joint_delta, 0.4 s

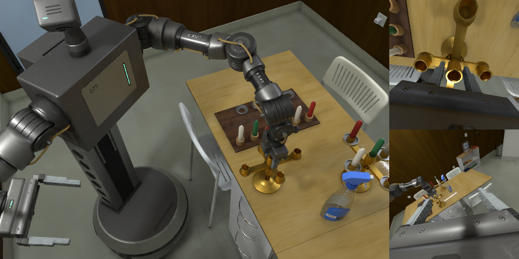R joints -27 79 88 137 -65 20 -53, 391 -399 579, 80 52 -30, 49 -86 -16, 110. L joints 92 12 -112 57 -73 14 2, 646 191 166, 0 0 -100, 71 -70 0, 43. Torso joints 771. Camera 792 -488 1195, -36 51 -78, 86 51 -6

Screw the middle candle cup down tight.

R500500501500500500500500 L503498493498504507992500
